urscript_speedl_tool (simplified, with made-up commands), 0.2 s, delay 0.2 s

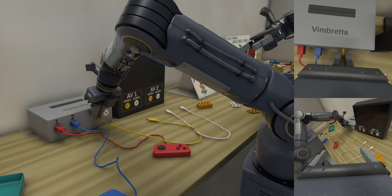R 350 95 891, -85 42 -32, -20 30 93, 110. L -172 310 800, -35 88 32, 68 0 73, 11. Camera 365, 0 29 96, 100 -1 0

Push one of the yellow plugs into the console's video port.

right: speedl(in_tool([0.002, 0.006, 0.001, 0.00, 0.00, 0.00]), a=5)
right: rq_move(0)
left: speedl(in_tool([-0.017, 0.002, -0.007, -0.01, -0.07, 0.02]), a=5)
left: rq_move(255)
